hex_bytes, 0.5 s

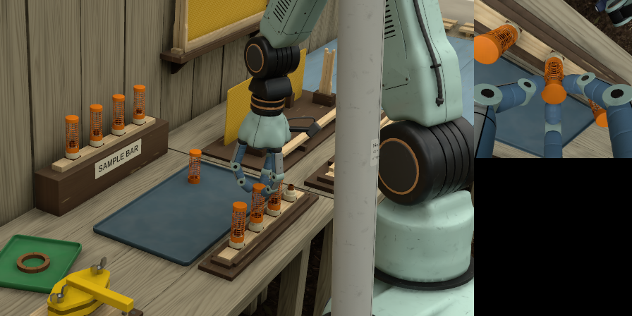R 90 660 1309, 0 100 1, -42 1 -91, 21, tips 0 -17 147, 16 9 147, -16 10 146. Base. Camera 776, 3 42 91, 100 -7 0

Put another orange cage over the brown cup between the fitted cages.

8007FF833800800800F578007D381182B82781A7C5820819800800800
